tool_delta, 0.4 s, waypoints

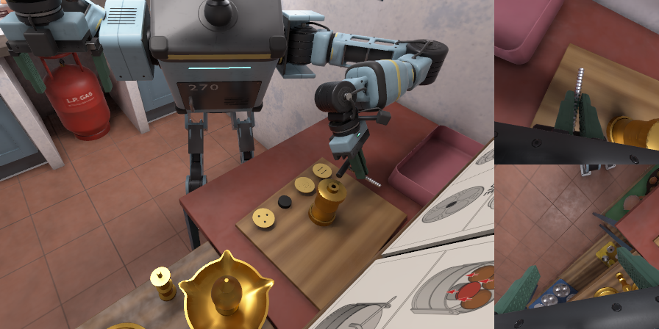R -313 304 470, 0 100 0, 99 0 11, 110. L 314 525 469, 47 80 -37, -60 -2 -80, 9. Base. Camera 628, 3 74 68, 100 -5 0

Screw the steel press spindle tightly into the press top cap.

R499500501 L515518458527468450491 B500500500
